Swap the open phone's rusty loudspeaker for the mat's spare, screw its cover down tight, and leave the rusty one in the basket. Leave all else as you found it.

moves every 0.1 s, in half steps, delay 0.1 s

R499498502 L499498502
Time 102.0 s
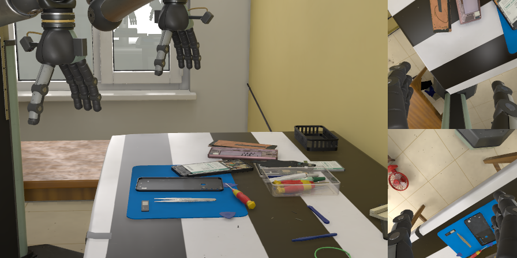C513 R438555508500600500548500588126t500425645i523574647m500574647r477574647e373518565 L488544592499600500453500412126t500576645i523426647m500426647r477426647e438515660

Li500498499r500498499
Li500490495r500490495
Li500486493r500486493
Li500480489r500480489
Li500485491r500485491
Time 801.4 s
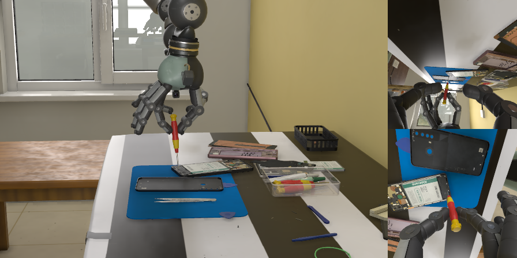C513 R490568532489599505401490486005t500488644i523578645m500511646r477578645e513472462 L492571578503571429600500504029t500524629i523398629m500477631r477397629e438466653

R500502496502616501500
R500502496502618501500
R500502496501618498500e494526493
R498502495501612498500t500517492e500498511
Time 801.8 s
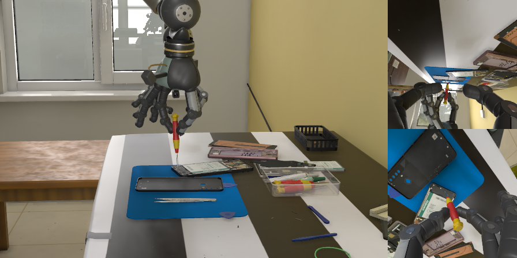C513 R491568532496599512426490567005t500489643i523578645m500512646r477578645e512479455 L492571579503571429600500504029t500524629i523398629m500477631r477397629e438466653

R497502497500608500500
R497502497500606500500e499496523
R498502495501608498500e502482531
R498498495501580498500e503474529
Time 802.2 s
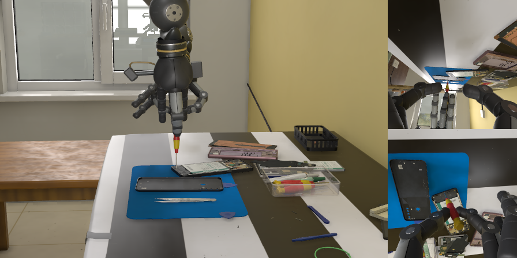C513 R491568531506599510498490599005t500489643i523578645m500512646r477578645e512479458 L492571579503571429600500504029t500524629i523398629m500477631r477397629e438466653

R497492497m500469482e504472517
R498490499502480501500e508448508
R501492498500426500500e510440496
R501492498500396500500e508454486
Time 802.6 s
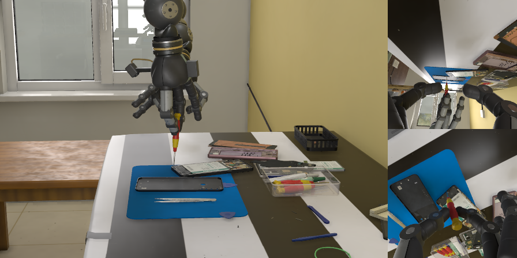C513 R491567531509599508525490596006t500488644i523578645m500512646r477578645e513471463 L492571579503571429600500504029t500524629i523398629m500477631r477397629e438466653

R498496499499390502500e504478485
R500498500499392502500
R500498500500388500500
R499498502500384500500
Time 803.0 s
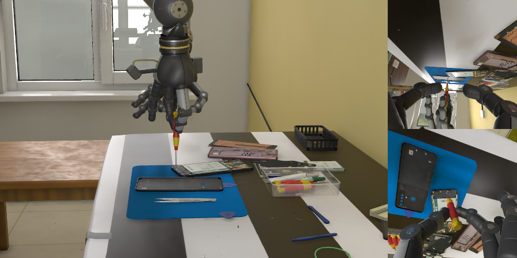C513 R491566531500599512449490585006t500488644i523578645m500512646r477578645e514464460 L492571578503571429600500504029t500524629i523398629m500477631r477397629e438466653

R497498501499384502500
R496498500499384502500e497464533
R498498499500384500500
R498498499500384500500
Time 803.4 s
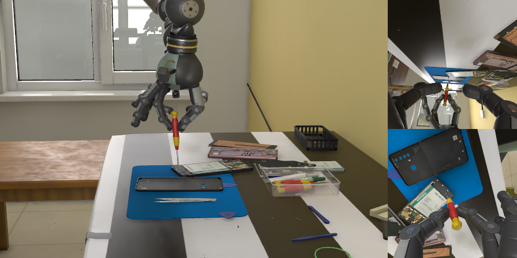C513 R490566532491599508402489516006t500488644i523578645m500512646r477578645e514457464 L492571579503571429600500504029t500524629i523398629m500477631r477397629e438466653

R496498498500386500500e487460551
R496498498500384500500
R496498498499384502500e484482548
R494498498499384502500e488508534
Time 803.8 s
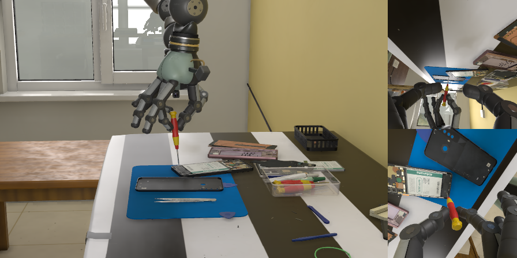C513 R490566532488599498424490435006t500488644i523578645m500512646r477578645e511448475 L492571578503571429600500504029t500524629i523398629m500477631r477397629e439465653

R497498497500384500500e491514527
R497498497500382500500e493522521
R497498497500384500500e496526514
R497498497500384500500t500517492m500468481e491508520
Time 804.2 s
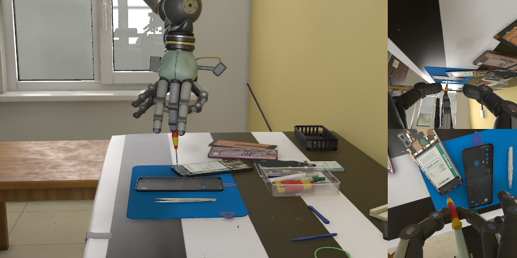C513 R490566531494599490501490401006t500488644i523578645m500512646r477578645e509451481 L492571579503571429600500504029t500524629i523398629m500477631r477397629e438466653

R498498495498386499500e491500520
R498500495498382499500e495506511
R499498497499382502500e501512498
R500498496499384502500
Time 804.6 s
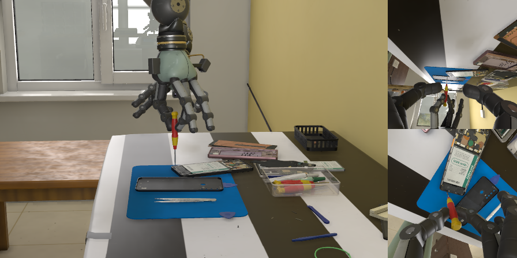C513 R490566531504599488577489437006t500488644i523578645m500511646r477578645e508452483 L492571579503571429600500504029t500524629i523398629m500477631r477397629e438466653

R500498496499386502500e505498489
R499498497500406500500
R499500497500452500500e503502493
hold
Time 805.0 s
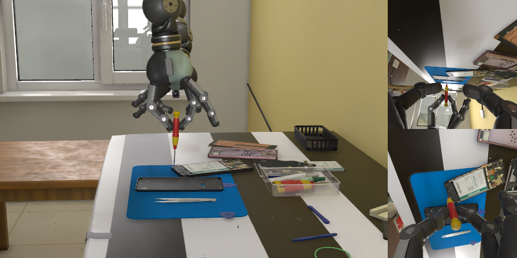C513 R490566531511599495599490512006t500488644i523578645m500511646r477578645e509452481 L492571578503571429600500504029t500524629i523398629m500477631r477397629e438465653

R498498499
R498498499500500500500
hold
hold
R502502494
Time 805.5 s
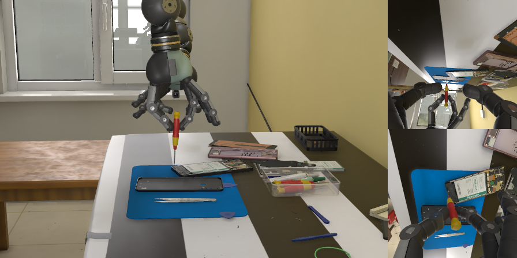C513 R490566531511599495598490518006t500488644i523578645m500511646r477578645e509452481 L492571579503571429600500504029t500524629i523398629m500477631r477397629e438466653

R507506494
R504508495
R501508498
hold
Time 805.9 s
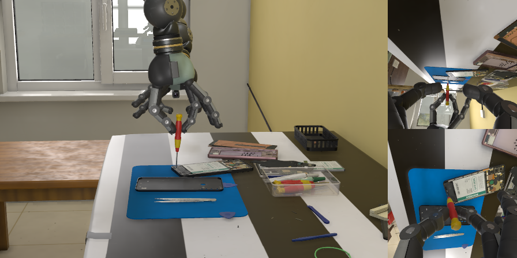C513 R491568530511599495598490518006t500488644i523578645m500511646r477578645e509453480 L492571579503571429600500504029t500524629i523398629m500477631r477397629e438466653

hold
hold
R495502496501542498500
R493502495501586498500
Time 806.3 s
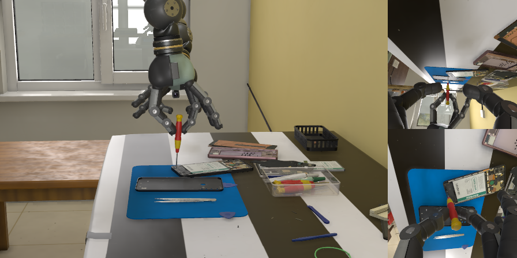C513 R491568530511599495598490518005t500488644i523578645m500511646r477578645e509453480 L492571579503571429600500504029t500524629i523398629m500477631r477397629e438466653

R493502497500602500500
R494502498500598500500
R496496498501562498500
R497492497501518498500
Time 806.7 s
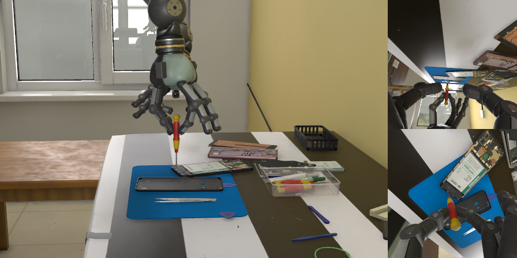C513 R490568530506599489588490453005t500488644i523578645m500511646r477578645e510459480 L492571579503571429600500504029t500524629i523398629m500477631r477397629e438466653

R498490499498464499500
R500490500496422498500
R499492502496404498500
R497496501496408498500
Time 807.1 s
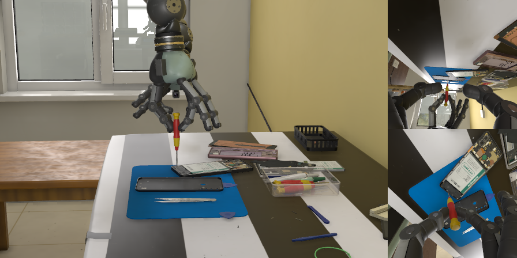C513 R491566530509599490595488472006t500488644i523578645m500511646r477578645e509456481 L492571578503571429600500504029t500524629i523398629m500477631r477397629e438466653

R498498499499442497500
R499498497501478498500
hold
hold
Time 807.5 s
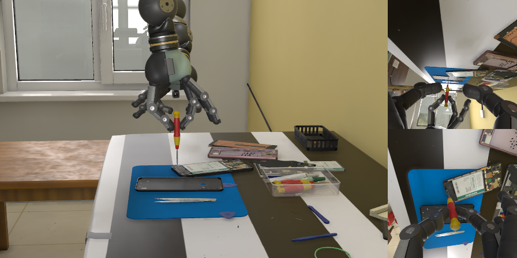C513 R491566530515599494598486516006t500488644i523578645m500511646r477578645e509452482 L492571579503571429600500504029t500524629i523398629m500477631r477397629e438466653

R496504498
R494510498
R494512498
R497508497
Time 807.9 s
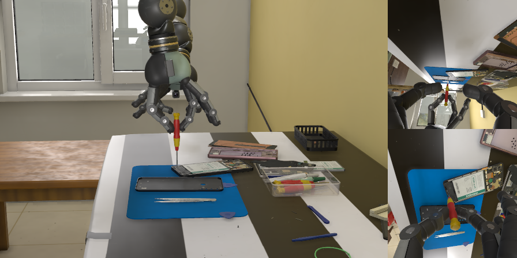C513 R490567530515599494598487516006t500488644i523578645m500511646r477578645e508453483 L492571579503571429600500504029t500524629i523398629m500477631r477397629e438466653

R499504497
hold
hold
R498504499500544500500
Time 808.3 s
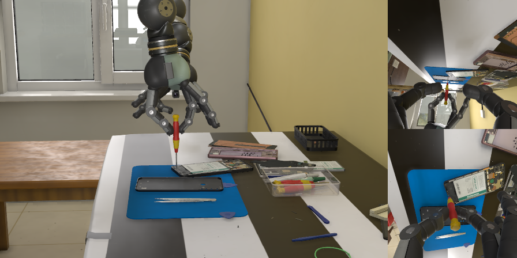C513 R490568530515599494598486516005t500488644i523578645m500511646r477578645e508453483 L492571578503571429600500504029t500524629i523398629m500477631r477397629e438466653

R497504501500586500500
R496504500500602500500
R496502498500596500500
R496498498500562500500
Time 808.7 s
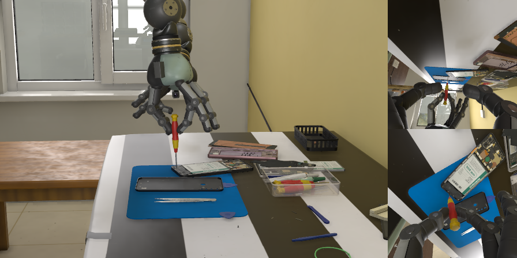C513 R490568531508599487590487458005t500488644i523578645m500511646r477578645e508458483 L492571579503571429600500504029t500524629i523398629m500477631r477397629e438466653

R499492497500516500500
R500490496500460500500
R500490496498414499500
R499494497498394499500
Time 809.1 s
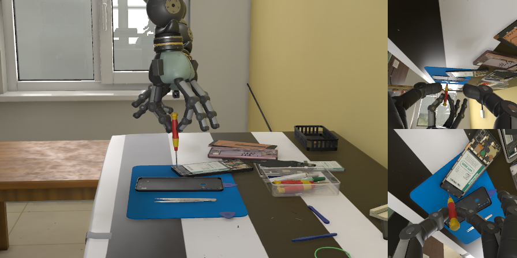C513 R490567530508599487592487462005t500487644i523578645m500511646r477578645e509458482 L492571579503571429600500504029t500524629i523398629m500477631r477397629e438466653

R501496498497398501500
R501498498497438501500
R499498497500478500500
hold
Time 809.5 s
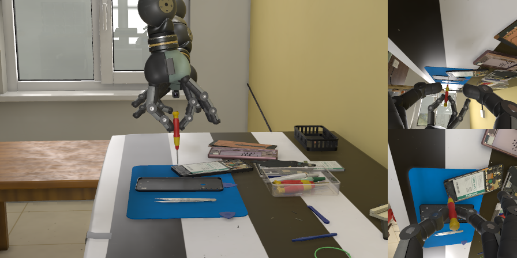C513 R490566530515599493597487520005t500487644i523578645m500511646r477578645e508452484 L492571579503571429600500504029t500524629i523398629m500477631r477397629e438466653

hold
R496504498
R494508498
R494510498
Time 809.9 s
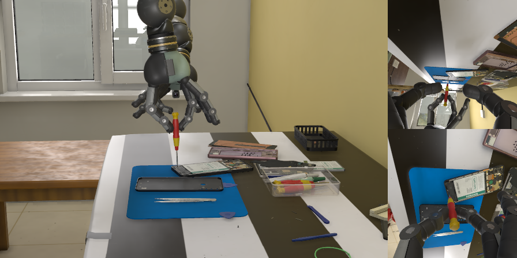C513 R490567530515599493597487520005t500487644i523578645m500511646r477578645e508452484 L492571579503571429600500504029t500524629i523398629m500477631r477397629e438466653

R496508498
R496504498
R497504497
hold
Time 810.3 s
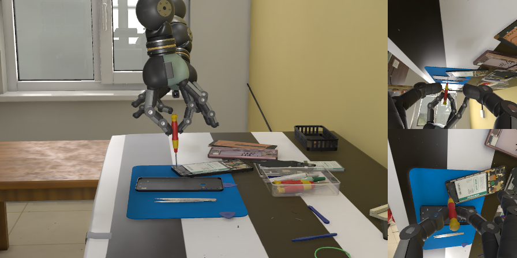C513 R489568530515599493597487520005t500488644i523578645m500511646r477578645e508453484 L492571579503571429600500504029t500524629i523398629m500477631r477397629e438466653

hold
R498504499500542500500
R497504501500586500500
R497502503500604500500
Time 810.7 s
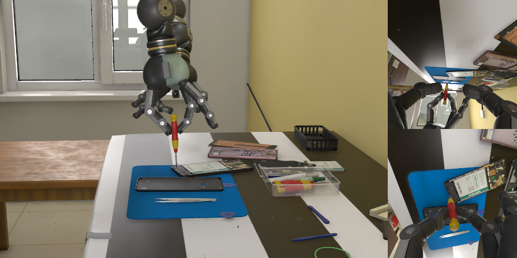C513 R489568531512599489599487490005t500488644i523578645m500511646r477578645e508456484 L492571578503571429600500504029t500524629i523398629m500477631r477397629e438466653

R497502501501598498500
R498498499501562498500
R499492497500516500500
R500490496499462502500
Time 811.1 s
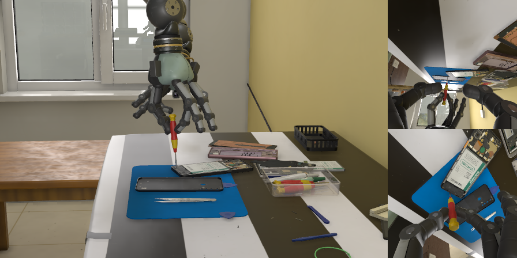C513 R489568531506599485584487447005t500487644i523578645m500510646r477578645e508460484 L492571579503571429600500504029t500524629i523398629m500477631r477397629e438466653

R501490494499418502500
R500494496499398502500
R500496496499402502500
R502496496499438502500
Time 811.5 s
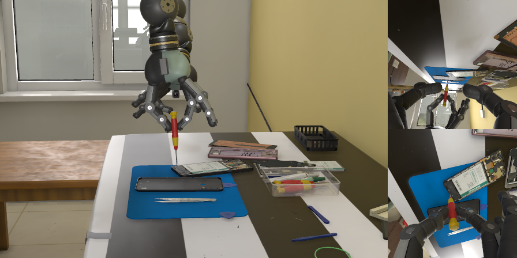C513 R490566531513599491598488512005t500487644i523578645m500510646r477578645e508453484 L492571579503571429600500504029t500524629i523398629m500477631r477397629e438466653

hold
R499500497
hold
hold
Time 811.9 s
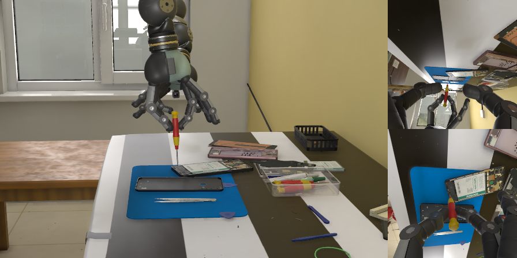C513 R490566530514599492597488522005t500487644i523578645m500510646r477578645e508452484 L492571579503571429600500504029t500524629i523398629m500477631r477397629e438466653

hold
R507496505502546501500
R514494513502594501500
R523496517502612501500
R530496517502612501500e502518501
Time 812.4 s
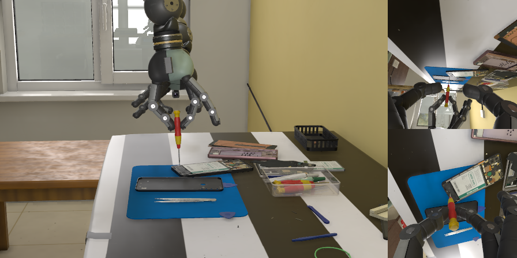C513 R492566532508599488597489477005t500487644i523578645m500510646r477578645e508457483 L492571578503571429600500504029t500524629i523398629m500477631r477397629e438466653

R535496519502612501500e501512503
R537496520502614501500e502508501
R539498521503614499500e501510494
R542498520503614497500
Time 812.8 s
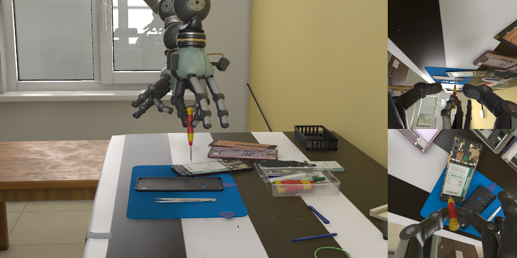C513 R499565536497599486556490418005t500487644i523578645m500510646r477578645e509458483 L492571579503571429600500504029t500524629i523398629m500477631r477397629e438466653

R538500518503612499500e504520485
R536502518503612499500e504518485
R534500517503612497500
R530502515503614497500
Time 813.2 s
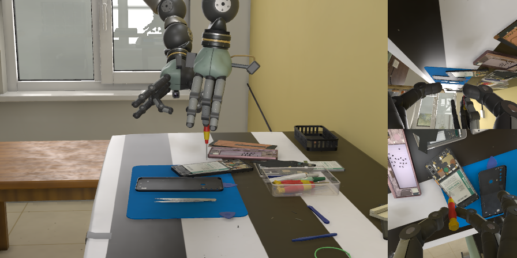C513 R508566541488599494475491404005t500487644i523578645m500510646r477578645e510462479 L492571579503571429600500504029t500524629i523398629m500477631r477397629e438466653

R526502511503612499500e505520472
R518502508503606499500e506514476
R510500502501566498500
R500500500501522498500
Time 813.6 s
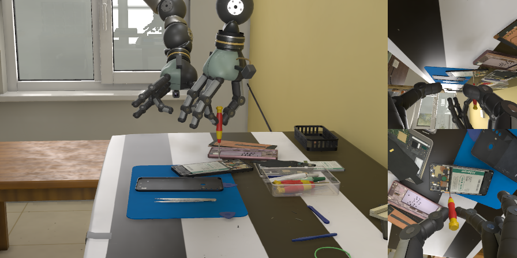C513 R514566544489599506411493454005t500487644i523578645m500510646r477578645e511467473 L492571578503571429600500504029t500524629i523398629m500477631r477397629e438466653

hold
R496498498500500500500
hold
hold
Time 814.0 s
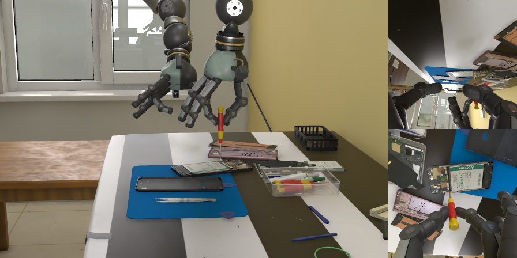C513 R514566545490599507407493464005t500487644i523578645m500510646r477578645e511468472 L492571579503571429600500504029t500524629i523398629m500477631r477397629e438466653

R498502495
R496504494
R496504494
R497502497
hold
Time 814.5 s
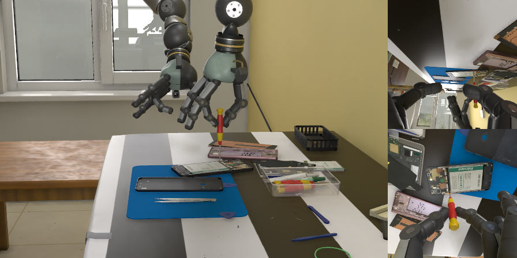C513 R514567544490599507407493464005t500487644i523578645m500510646r477578645e512468471 L492571579503571429600500504029t500524629i523398629m500477631r477397629e438466653

hold
R497498497
hold
hold
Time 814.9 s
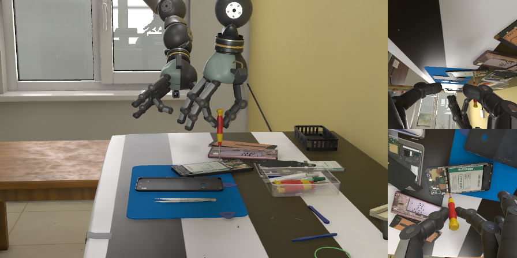C513 R514568544490599507407493464005t500487644i523578645m500510646r477578645e512469471 L492571579503571429600500504029t500524629i523398629m500477631r477397629e438466653

hold
hold
R498496499
R498494499
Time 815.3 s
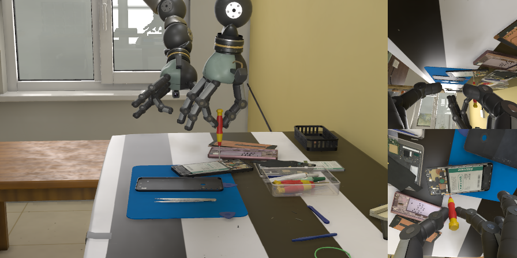C513 R514567544490599507407493464005t500487644i523578645m500510646r477578645e512469471 L492571579503571429600500504029t500524629i523398629m500477631r477397629e438466653

R499490497
R499490497
R499492497
hold
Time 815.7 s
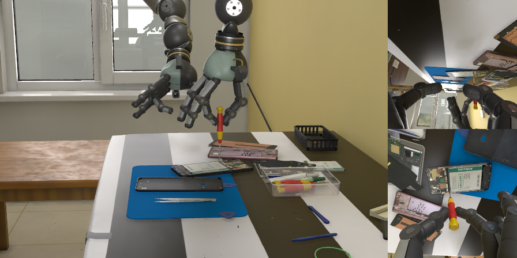C513 R514566544490599507407493464005t500487644i523578645m500510646r477578645e512468471 L492571579503571429600500504029t500524629i523398629m500477631r477397629e438466653

hold
hold
R487498495500456500500
R477496492500410500500
